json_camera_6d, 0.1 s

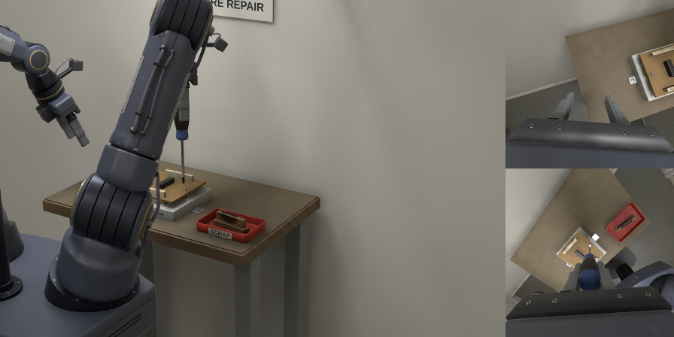R -151 -119 1794, 0 93 36, 30 35 -89, 29. L -410 -74 1963, 34 75 57, 60 29 -74, 58. Base. Camera 769, 0 -93 -37
{"right": {"position": [-0.151, -0.119, 1.794], "rotation": [0.954, -0.108, 0.278, 0.298, 0.347, -0.889], "gripper": 0.029}, "left": {"position": [-0.410, -0.074, 1.963], "rotation": [0.721, -0.596, 0.354, 0.604, 0.289, -0.743], "gripper": 0.058}, "base": [0.000, 0.000, 0.000]}

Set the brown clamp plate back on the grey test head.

{"right": {"position": [-0.148, -0.119, 1.793], "rotation": [0.954, -0.109, 0.278, 0.298, 0.347, -0.889], "gripper": 0.000}, "left": {"position": [-0.409, -0.074, 1.962], "rotation": [0.721, -0.595, 0.354, 0.604, 0.290, -0.742], "gripper": 0.058}, "base": [0.000, 0.000, 0.000]}
